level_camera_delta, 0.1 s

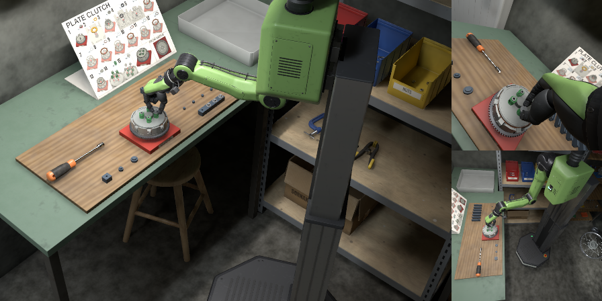R -184 1344 1608, 0 100 0, -93 0 36, 4, tips 14 33 124, 16 60 126, 6 44 77, -10 41 67. Base. Camera 2317, 3 69 73, 100 -4 0

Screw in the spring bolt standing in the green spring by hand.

R500502500500500500507t502495500i499506500m500500500r500500499
